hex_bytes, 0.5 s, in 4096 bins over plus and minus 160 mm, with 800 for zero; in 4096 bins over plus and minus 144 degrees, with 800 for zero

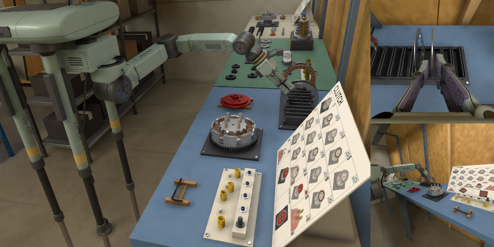R 370 477 1102, 68 71 -20, -29 0 -96, 13. Base. Camera 605, -4 49 87, 100 8 0

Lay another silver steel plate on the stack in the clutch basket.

7FF7FC805800800800FFF800800800
